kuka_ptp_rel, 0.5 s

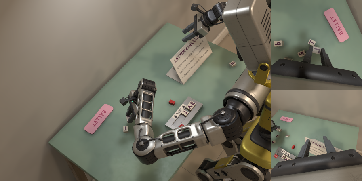R joints 81 63 -74 128 -114 62 38, 466 -152 224, 60 37 -71, 53 -85 0, 44. L joints 67 49 -77 107 -131 98 107, 476 274 68, 28 35 -90, 79 -61 0, 27. Torso joints 389. Base. Camera -185 870 1445, 42 -42 -80, -79 -61 -9

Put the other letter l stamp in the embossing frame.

L: PTP_REL {A1 -2.34, A2 11.73, A3 -3.11, A4 19.72, A5 -2.06, A6 -16.50, A7 -29.47}
L: GRIP(21.5)
